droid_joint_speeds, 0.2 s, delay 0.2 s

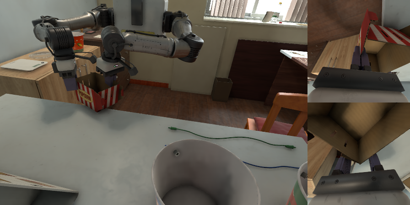R joints 85 25 -82 77 85 -89 113, 627 -118 932, 5 9 -99, 88 46 9, 45. L joints 81 16 -75 77 89 -94 -58, 580 17 941, -10 -18 -98, 88 -47 0, 1. Torso joints 251. Base. Camera 1188 298 1250, -84 -14 -52, -19 98 5

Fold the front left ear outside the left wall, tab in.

[-0.03, -0.01, 0.03, -0.01, -0.01, 0.07, 0.00, 0.52, 0.00, 0.00, 0.00, 0.00, 0.00, 0.00, 0.00, 0.99, 0.000, 0.000, 0.000, 0.00]
